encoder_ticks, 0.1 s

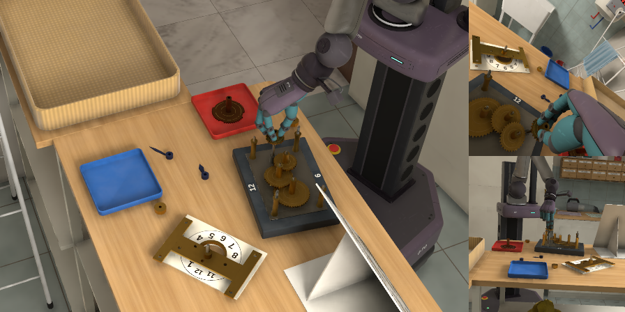R joints -3 27 13 113 -72 31 103, 543 48 128, 0 0 -100, 87 -49 0, 4, tips 14 34 124, 24 52 126, 6 54 125, -10 42 56, -22 42 51. Torso joints 694. Camera 1488 802 1363, -50 -46 -74, -71 70 4
2017,2360,2194,3328,1231,2405,3221,4,14,34,124,24,52,126,6,54,125,-10,42,56,-22,42,51,694

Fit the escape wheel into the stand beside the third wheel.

2013,2362,2193,3326,1227,2405,3227,0,16,46,120,22,45,123,6,49,122,-10,44,55,-21,41,51,694
